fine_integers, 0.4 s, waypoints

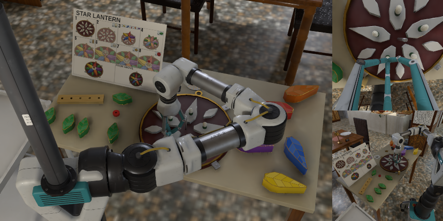R 386 -304 56, 1 0 -100, -86 -52 0, 0, tips 0 -5 199, 6 3 197, -5 3 198. Base. Camera -511 -263 1304, 63 -2 -78, -8 -100 -4
38638,-30450,5595,-27345,15453,-123,0,0,-545,19851,569,292,19740,-474,280,19757,0,0,0

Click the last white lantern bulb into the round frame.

37744,-31902,7758,-27073,15927,-99,999,0,-1847,19951,1468,890,19940,-1374,778,19957,-52,5,2
